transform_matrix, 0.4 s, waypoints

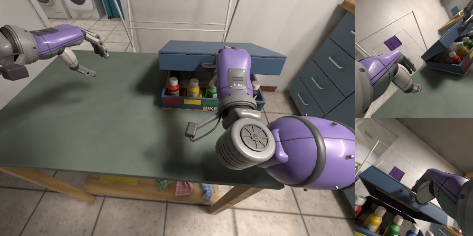R 533 -66 180, 88 2 -47, 47 1 88, 0, tips 16 41 124, 21 52 124, 5 51 124, -13 53 121. L 540 254 166, 42 -21 -88, -79 40 -47, 44, tips 15 -17 125, 21 -76 125, 4 -76 126, -12 -77 121. Base. Head 5 52. Camera 190 6 397, 61 5 -79, 9 -100 0
right matrix: -0.025 0.474 0.880 0.533 1.000 0.012 0.022 -0.066 0.000 0.880 -0.475 0.180; gripper: 0.000; thumb: 0.016 0.041 0.124; index: 0.021 0.052 0.124; middle: 0.005 0.051 0.124; ring: -0.013 0.053 0.121
left matrix: -0.451 -0.789 0.417 0.540 -0.892 0.399 -0.211 0.254 0.000 -0.467 -0.884 0.166; gripper: 0.044; thumb: 0.015 -0.017 0.125; index: 0.021 -0.076 0.125; middle: 0.004 -0.076 0.126; ring: -0.012 -0.077 0.121
base: 0.000 0.000 0.000
head: 0.088 0.907

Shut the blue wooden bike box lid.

right matrix: -0.026 0.495 0.868 0.517 1.000 0.013 0.022 -0.066 -0.001 0.869 -0.495 0.142; gripper: 0.001; thumb: 0.018 0.056 0.118; index: 0.020 0.044 0.121; middle: 0.005 0.049 0.123; ring: -0.012 0.051 0.120
left matrix: -0.451 -0.789 0.418 0.539 -0.893 0.399 -0.211 0.255 0.000 -0.468 -0.884 0.167; thumb: 0.015 -0.017 0.124; ring: -0.012 -0.076 0.121
head: 0.089 0.907
